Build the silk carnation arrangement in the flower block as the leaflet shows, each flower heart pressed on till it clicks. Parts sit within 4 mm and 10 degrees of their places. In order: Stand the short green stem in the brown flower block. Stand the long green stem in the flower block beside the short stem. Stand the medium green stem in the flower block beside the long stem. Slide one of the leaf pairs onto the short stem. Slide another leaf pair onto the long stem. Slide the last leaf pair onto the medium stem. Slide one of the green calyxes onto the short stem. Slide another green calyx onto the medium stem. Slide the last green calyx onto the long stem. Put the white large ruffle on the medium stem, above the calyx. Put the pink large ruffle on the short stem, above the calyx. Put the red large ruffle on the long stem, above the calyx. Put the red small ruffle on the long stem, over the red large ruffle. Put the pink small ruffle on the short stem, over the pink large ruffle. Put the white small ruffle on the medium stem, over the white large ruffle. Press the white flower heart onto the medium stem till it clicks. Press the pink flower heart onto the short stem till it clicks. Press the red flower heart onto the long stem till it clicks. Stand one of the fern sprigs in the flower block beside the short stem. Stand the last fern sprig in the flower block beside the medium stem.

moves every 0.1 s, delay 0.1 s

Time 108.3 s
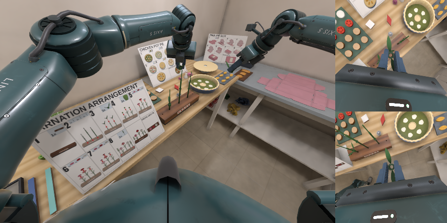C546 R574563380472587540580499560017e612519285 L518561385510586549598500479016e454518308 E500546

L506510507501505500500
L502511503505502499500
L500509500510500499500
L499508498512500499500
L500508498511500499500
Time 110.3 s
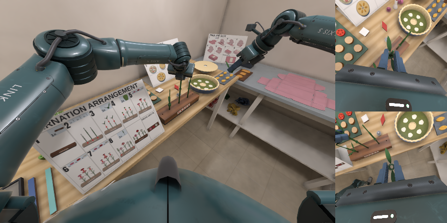C546 R574563380472587540580499560017e612519285 L520577387515576563596503473016e449523310 E500546

L501505502489500501500
L500508502487500501500
L500516501491500500500
L500523500496500500500
L500525500
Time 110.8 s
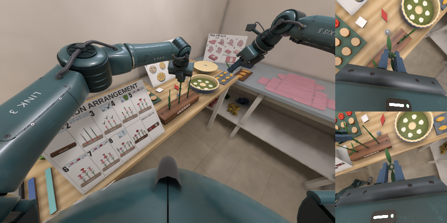C546 R574563380472587540580499560017e612519285 L520582388514586549596500472016e456529310 E500546

L500522501
L500516500
L500510500
L500505500
hold
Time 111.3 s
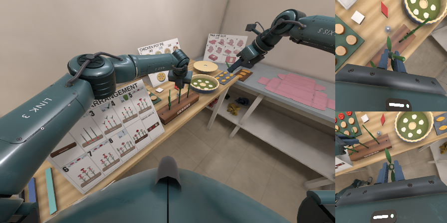C546 R574563380471587540580499560017e612519285 L520591388514586549596500472016e457534311 E500546

hold
hold
L500500500500500500520
hold
hold
hold
